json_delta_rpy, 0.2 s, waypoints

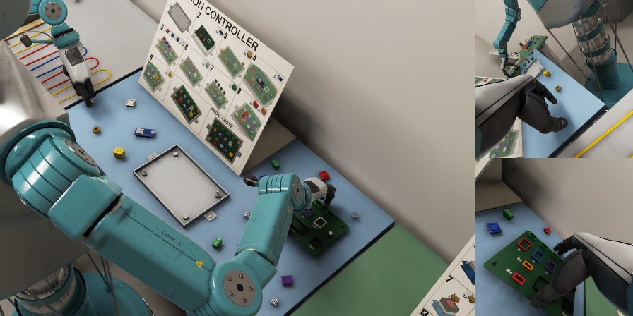R 514 -341 830, 3 0 -100, 100 0 3, 96, tips 15 -11 123, 21 105 124, 4 105 125. L 319 266 848, -1 -2 -100, 8 100 -2, 22, tips 15 -21 124, 15 -73 126, 6 -44 74. Base. Camera -85 -778 1917, 42 47 -78, 76 -65 1

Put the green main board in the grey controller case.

{"right": {"position": {"x": -0.1, "y": 0.2, "z": -0.5}, "rotation": {"roll": -0.1, "pitch": 0.6, "yaw": 0.1}, "thumb": {"thumb_x": -0.1, "thumb_y": 0.2, "thumb_z": 0.1}, "index": {"index_x": 0.0, "index_y": -0.7, "index_z": 0.0}, "middle": {"middle_x": 0.0, "middle_y": -0.6, "middle_z": 0.0}}, "left": {"position": {"x": 14.2, "y": 7.1, "z": -9.5}, "rotation": {"roll": 0.0, "pitch": -0.7, "yaw": 7.2}, "thumb": {"thumb_x": -0.2, "thumb_y": 0.3, "thumb_z": 0.0}, "index": {"index_x": -0.1, "index_y": -0.9, "index_z": -0.3}, "middle": {"middle_x": -0.1, "middle_y": -0.8, "middle_z": -0.1}}, "base": {"forward": -0.2, "left": -0.6, "turn_left": 0.0}}
